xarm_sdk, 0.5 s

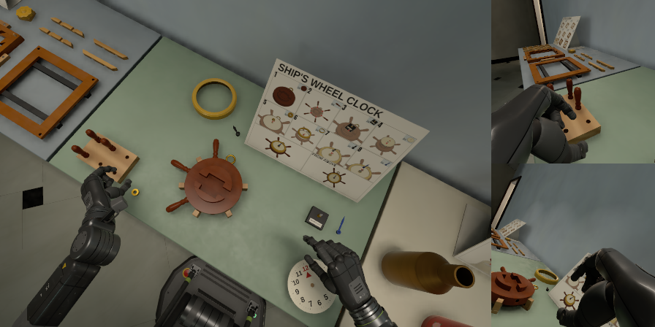R 367 -90 200, 26 69 -68, 49 51 71, 29, tips 15 16 124, 15 77 126, 6 44 74, -10 40 66, -22 39 60. L 293 430 102, 62 10 -78, -14 -96 -24, 22, tips 15 -21 124, 16 -73 125, 6 -44 74, -10 -40 66, -22 -39 60. Base. Camera 285 68 788, 30 11 -95, 49 -87 6
right.set_servo_cartesian([367.2, -90.3, 199.9, 133.7, -11.8, 148.1])
right.set_gripper_position(255)
right.move_thumb(15.3, 16.5, 124.4)
right.move_index(15.1, 77.1, 125.6)
right.move_middle(6.0, 43.6, 74.1)
right.move_ring(-9.7, 40.1, 66.4)
right.move_little(-21.5, 39.1, 59.9)
left.set_servo_cartesian([293.4, 429.6, 102.0, -163.1, -35.4, -18.0])
left.set_gripper_position(195)
left.move_thumb(15.1, -21.2, 124.1)
left.move_index(15.5, -72.8, 125.4)
left.move_middle(6.1, -43.7, 74.3)
left.move_ring(-10.0, -40.3, 66.1)
left.move_little(-21.6, -38.9, 60.0)
base.move(0.0, 0.0, 0.0)

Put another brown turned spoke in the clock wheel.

right.set_servo_cartesian([354.7, -126.8, 198.3, 133.9, -14.7, 148.1])
right.set_gripper_position(258)
right.move_thumb(15.2, 15.8, 124.6)
right.move_index(15.1, 77.2, 125.6)
right.move_middle(6.0, 43.0, 74.3)
right.move_ring(-9.7, 39.5, 65.9)
right.move_little(-21.4, 39.1, 59.8)
left.set_servo_cartesian([265.3, 554.4, 111.6, -172.6, -50.4, -5.8])
left.set_gripper_position(197)
left.move_thumb(15.2, -21.6, 124.1)
left.move_index(15.4, -72.7, 125.3)
left.move_middle(6.0, -43.5, 73.6)
left.move_ring(-10.0, -40.4, 66.1)
left.move_little(-21.4, -38.8, 60.0)
base.move(0.0, -0.1, 0.0)
